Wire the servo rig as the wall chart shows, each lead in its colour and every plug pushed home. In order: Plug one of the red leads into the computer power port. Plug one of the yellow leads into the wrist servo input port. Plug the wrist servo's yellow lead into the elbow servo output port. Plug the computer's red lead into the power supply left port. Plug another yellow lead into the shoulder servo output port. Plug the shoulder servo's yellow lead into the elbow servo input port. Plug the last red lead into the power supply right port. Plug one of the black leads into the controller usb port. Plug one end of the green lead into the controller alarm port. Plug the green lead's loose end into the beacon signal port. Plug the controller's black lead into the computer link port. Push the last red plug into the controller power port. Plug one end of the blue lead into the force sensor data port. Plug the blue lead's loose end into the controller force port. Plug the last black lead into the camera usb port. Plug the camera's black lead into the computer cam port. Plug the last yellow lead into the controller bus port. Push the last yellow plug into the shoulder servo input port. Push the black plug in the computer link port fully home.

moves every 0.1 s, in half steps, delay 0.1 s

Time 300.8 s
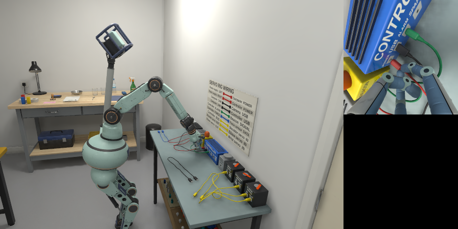C518 R560688620548587512416550478015t500528602i507505643m492504643e474568617

R513498500
R514496502
R513496502499500498500i485491489
R512498505
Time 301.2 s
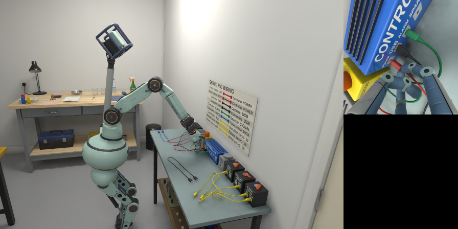C518 R561688620548587512416550478016t500528601i507506643m491506644e474568617

R513502507
R512504505
R513504502
R516502501
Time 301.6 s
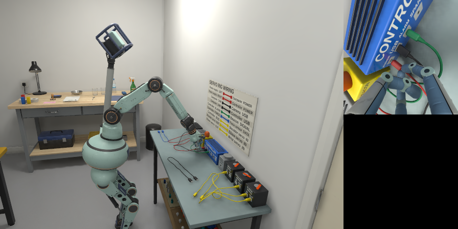C518 R561688620548587512416550478016t500528601i507506643m492506643e474568617

R515500499
R514498502
R513496504
R513498507
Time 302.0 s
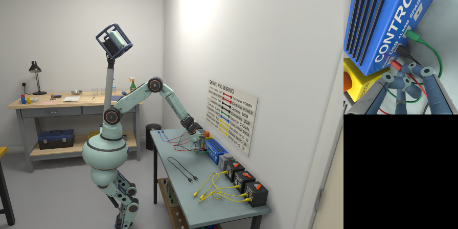C518 R561688620548587512416550478016t500528601i507507643m492506644e474569617

R513502507
R513502504
R515500503
hold
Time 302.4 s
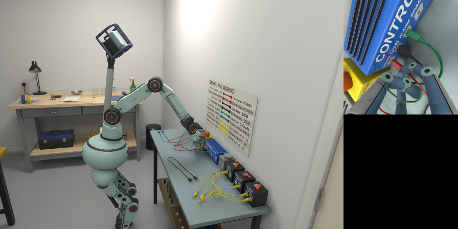C518 R561688620548587512416550478017t500528600i507507643m492507644e474569617

hold
R514502502
R516500501
R516498501
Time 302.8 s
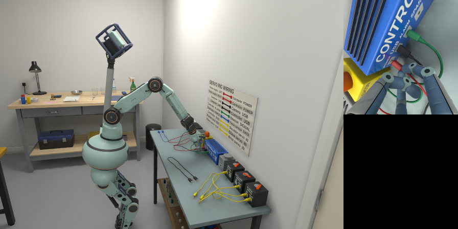C518 R561688620548587512416550478017t500528601i507507643m492507644e474569617

R517496502
R514494506
R513496507
R513502507
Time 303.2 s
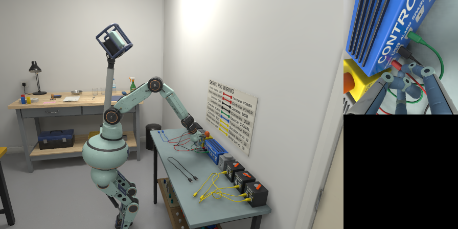C518 R562687620548587512416550478016t500528601i507506643m492506644e474568617

R514506506
R515506503
hold
R516502505
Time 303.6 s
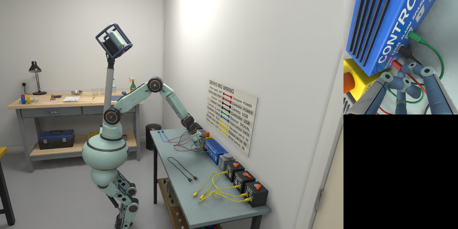C518 R562688620548587512416550478016t500528601i508506643m492506644e474569617

hold
hold
hold
R511502503
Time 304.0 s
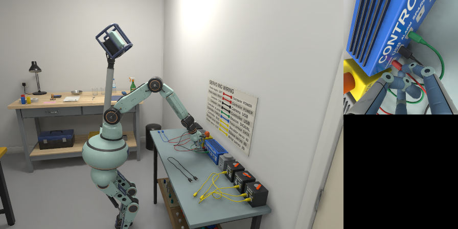C518 R562687620548587512416550478017t500528601i508507643m492507644e474569617

R505502502
R500502500
R497502499
R496502500
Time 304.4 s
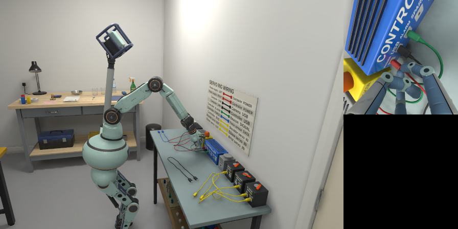C518 R561688620548587512416550478014t500528600i508503642m492503643e474568617

R495500498
Rt500500502
R497498499t500500499i485497491m515498491
hold
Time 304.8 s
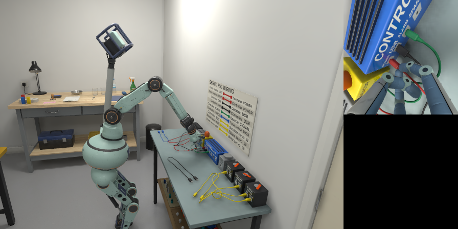C518 R560688620549587512416550478013t500528602i507500642m492500642e474568617

R497500499t500500499
hold
Rt500500501
Rt500500501i505504501m496503500
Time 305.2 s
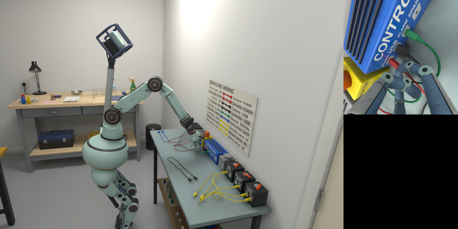C518 R560688620549586512416550478013t500528600i507499641m492499642e474568617

Rt500500502i509505500m492505500
Ri508505499m492505499
Ri511507502m490506501
Ri506506504m494506503
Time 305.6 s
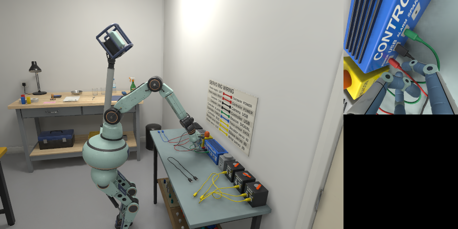C518 R560688619549586512416550478022t500528602i514504641m486504641e473567617

Rt500500498i502504504m498504504
Ri499502504m501502504
Rm502501502
Ri498501501
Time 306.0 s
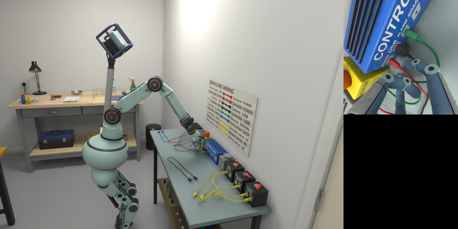C518 R560688619549586512416550478029t500528601i518508646m482509646e473567617

Rt500500501
Ri499501500
Rt500500502m500500501
hold
R498496501
R485476501500498500500
R469456505500494500500
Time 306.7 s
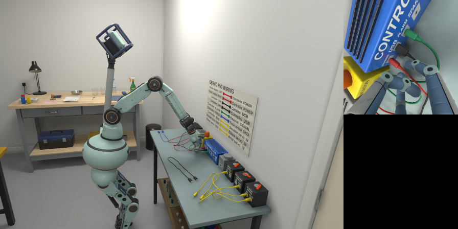C518 R559687620549587512416550478029t500528603i517509646m483509647e473567617

R451456528499484503500
R441466551499474503500
R439474564499468503500
R440480567499466503500
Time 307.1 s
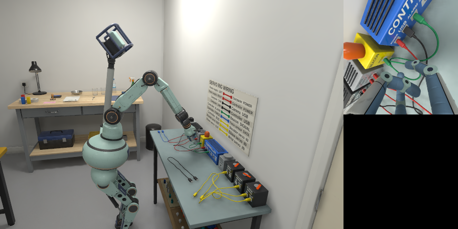C518 R549678628546587518420549466028t500528603i517509646m483509647e465558619

R440488570499464503500
R437492569501464502500
R438496571502464504500
R440498570502466504500
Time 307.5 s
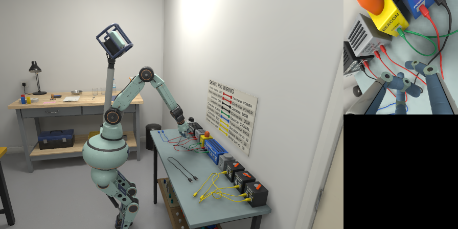C518 R535675643539588529432548445029t500528603i517509646m483509647e458552623

R440500570503466501500
R439500568503464501500
R439500568503464501500
R440500567504466500500
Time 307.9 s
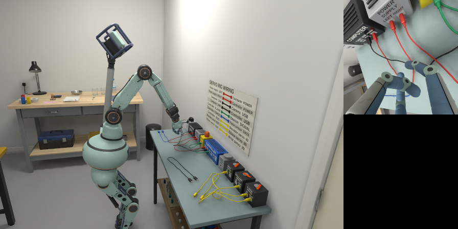C518 R521675659529588539448548429028t500528603i517509646m483509647e454550627

R442500566504466500500
R444502565506466499500
R445504563506466499500
R445508563506466499500
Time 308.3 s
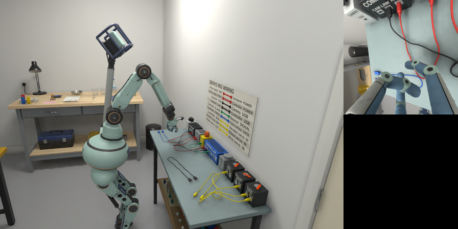C518 R508675674519586548468551420029t500528603i517509646m483509647e451548631

R445514563506466499500
R447520562506464499500
R451524557507466501500
R454530554507468501500
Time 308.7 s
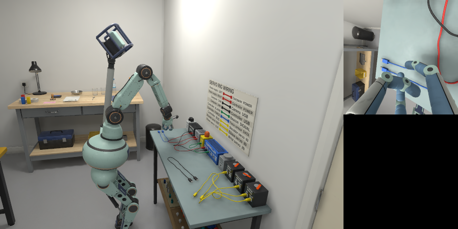C518 R495679689506584555491555417028t500528603i517509646m483509647e452550636

R459532546506472499500
R465530541506476499500
R472528533507480501500
R480522522504486500500
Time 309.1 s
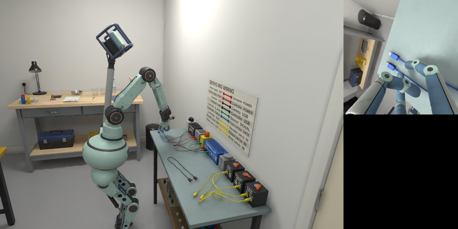C518 R487686699494581558508558419029t500528603i517509646m483509647e457556643

R490512512
R497504504500498500500
hold
hold
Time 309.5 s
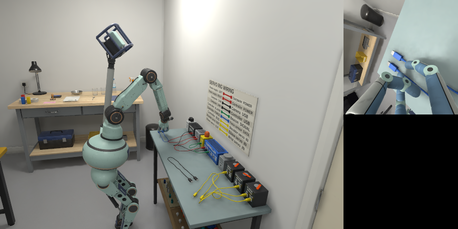C518 R485688701491580559512559420029t500528603i517509646m483509647e459559645

R505500518500492500500
R507502535500486500500
R508514532500488500500
R504524521500492500500
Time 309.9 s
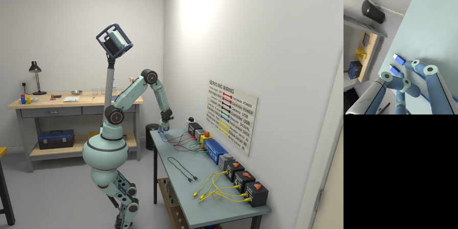C518 R486688706488580558517559421028t500528603i517509646m483509647e460560647

R502522508
R501516502
R500510500
hold
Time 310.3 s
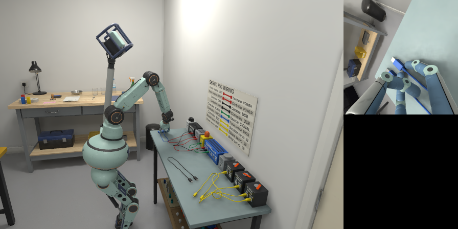C518 R486693708486581558519559422029t500528603i517509646m483509647e463564650

R500500500
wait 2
R500502500
R500504500
R500504500
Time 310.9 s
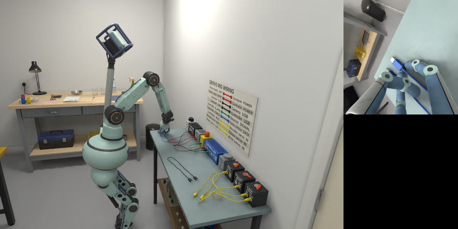C518 R486693707486580558519559422029t500528603i517509646m483509647e463565650

R500504500
R500506500m500501500
R500506500m500502500
Ri500502501m500504500
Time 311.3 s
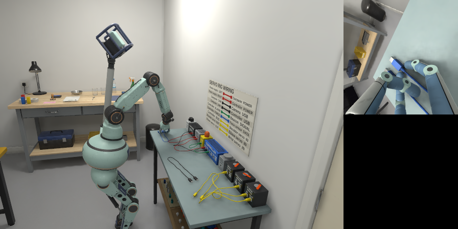C518 R486694707486580558519559422027t500528603i517508646m484508646e463565650

Ri500504502m500506501
Ri500506503m500508502
Ri501507503m500510502
Ri491499501m511500501
Ri482491490m518491490
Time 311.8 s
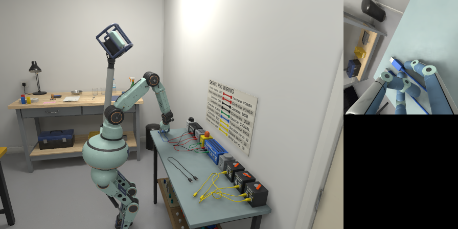C518 R486694707486580558519560422027t500528603i515508647m484509646e463565650

Ri484492490m515492490
Ri490496493m508496494
R500500500i490500495m509500496
Rm509501496
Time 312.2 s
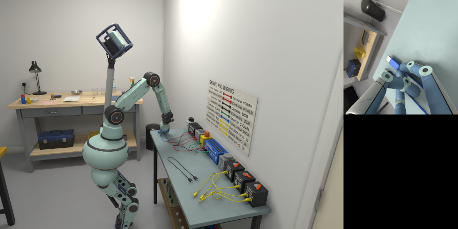C518 R486695707486580558519559422015t500528603i508502643m491503643e463566650

Ri491500496
Rt500500498
hold
hold
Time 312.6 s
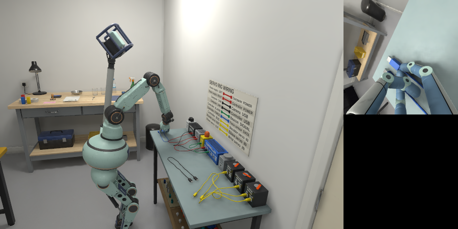C518 R486695707486580558519559422015t500528601i508503644m491504643e464566650

hold
Ri490496495m511495495
Rt500500501i484492488m516491488
Rm516492488
Rt500500501i484496489m516496489
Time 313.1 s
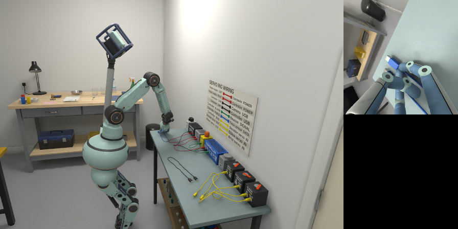C518 R486695707486580558519559422014t500528601i508499642m492500642e464566650

Rt500500501i484500491m516499491
Ri485501492m514500492
Rt500500498
hold
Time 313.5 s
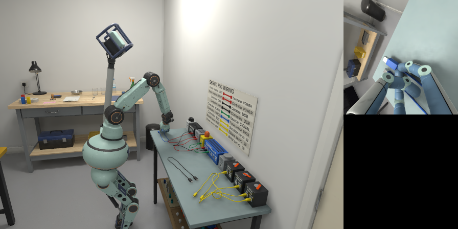C518 R486695707486580558519559422013t500528602i507498641m492499641e464566650

hold
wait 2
R506474490500504500500
R512446476502508499500
R521430458501514497500
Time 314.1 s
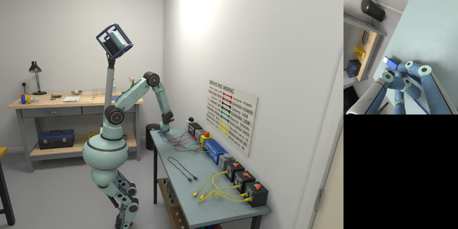C518 R486692707487581558518559422013t500528600i507498641m492500641e462564649

R528426445500520496500
R532426436500524496500
R532430431498526496500
R528442424496526497500
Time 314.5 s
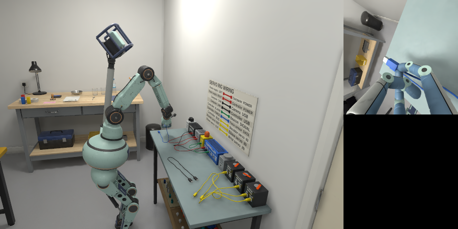C518 R492676695498580560509560420013t500528600i507498641m492500641e453552638

R525454415496528497500
R524466408496532500500
R522476405495532503500
R519484402496532505500
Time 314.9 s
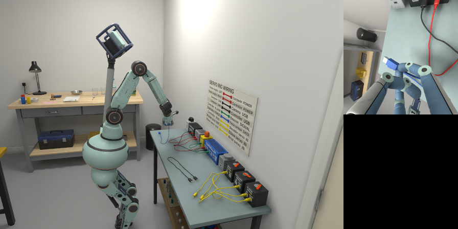C518 R498665676512581557491558419013t500528600i507498641m492500641e443543628

R518490400496534505500
R515496400494534505500
R514500398494536505500
R515502400494534505500
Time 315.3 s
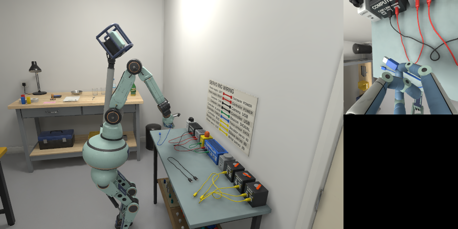C518 R502663654523583550469555422013t500528600i507498641m492500641e437540621

R515502400496534505500
R515502400496534505500
R515502400496534505500
R517502399495534503500
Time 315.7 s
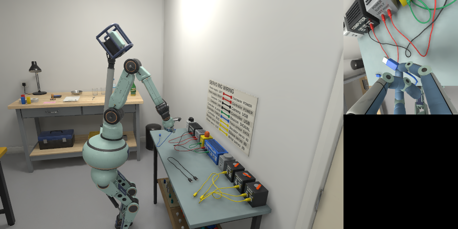C518 R506663632532586541448552432013t500528600i507498641m492500641e435539617

R520504399495534503500
R525506401497532504500
R532508402496530502500
R541512406496528502500
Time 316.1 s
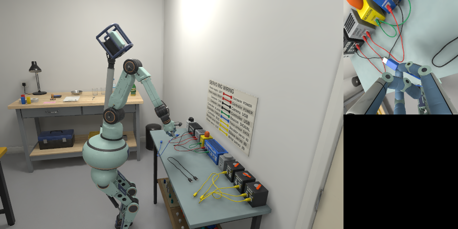C518 R510663609539587530431549447013t500528600i507498641m492500641e437540612

R548512411498526501500
R557516418497522499500
R565518421496518497500
R573520428496516497500
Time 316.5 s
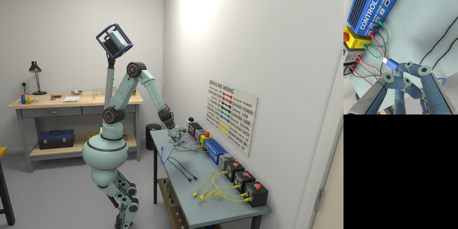C518 R520666589543588521422548460013t500528600i507498641m492500641e445544604

R577522435498514496500
R582524441497512495500
R587526446498510492500
R587526450498510492500
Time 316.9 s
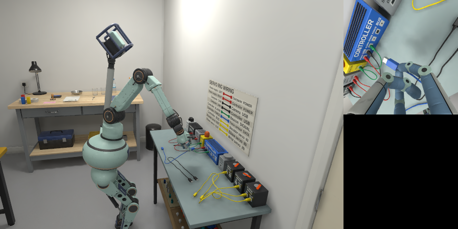C518 R537671574547587515419549468013t500528600i507498641m492500641e456553596

R588526452497510490500
R586526453497508490500
R582526455497508490500
R573528462498508492500
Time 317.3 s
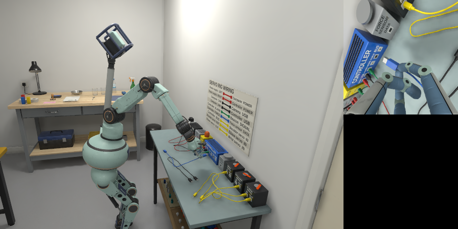C518 R555676562552585511420553473013t500528600i507498641m492500641e467566590

R556530473499508494500
R535534484501506497500
R519534492502506499500
R508520498
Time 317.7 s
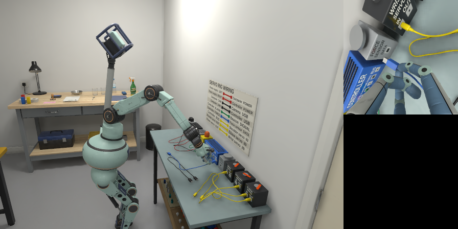C518 R567683555555583508420556477013t500528600i507498641m492500641e474577585

hold
hold
R504502503504500503500
R507506501506502508500
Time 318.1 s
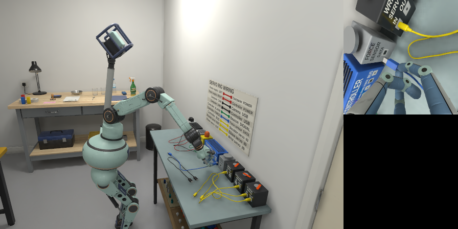C518 R568685555556583507420556479013t500528600i507498641m492500641e475579585

R509508500507504514500
R510508502507506517500
R508508503504506516500
R510506502501506515500
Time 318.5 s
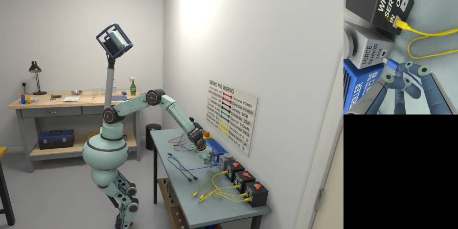C518 R570687555548587510414549484013t500528600i507498641m492500641e477583584

R510506502499506512500
R511504503498504510500
R511502503499502507500
R513500502499502503500
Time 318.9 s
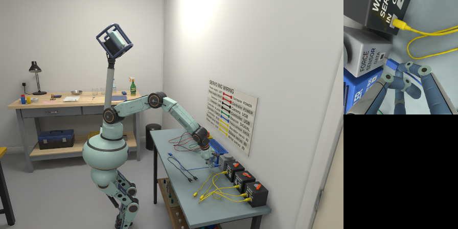C518 R572688556540591509409541488013t500528600i507498641m492500641e480588585

R513500504
R513500504
hold
R505500502
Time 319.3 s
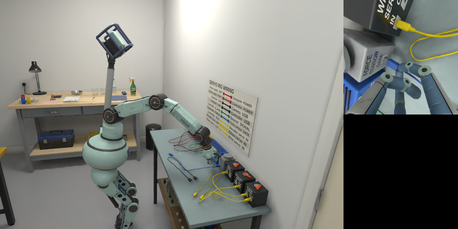C518 R575688556539592508409539488013t500528600i507499642m492501641e481591585

hold
hold
hold
R507498501
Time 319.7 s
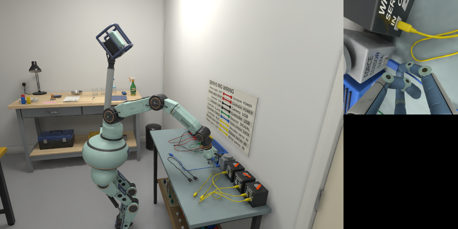C518 R575688556539592508409539488013t500528600i507500642m493502642e481591585

R512496501
R513494504
R510496506
R509498509
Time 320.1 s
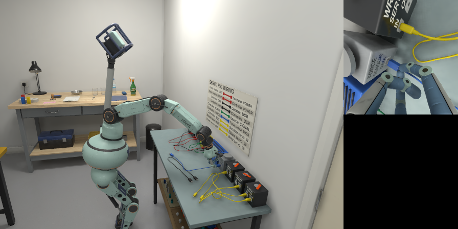C518 R576688556538592508409539489013t500528600i507502642m493504642e482592585

R511502508
R512504505
R513504504
R513500502i485494490
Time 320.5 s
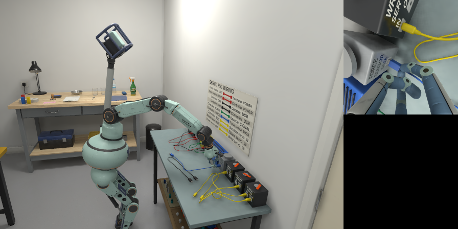C518 R577688557538592508409539488015t500528600i507504643m493506642e482593585

R512498501m513491491
R513496502
R511496508t500500501
R510498511m512490491
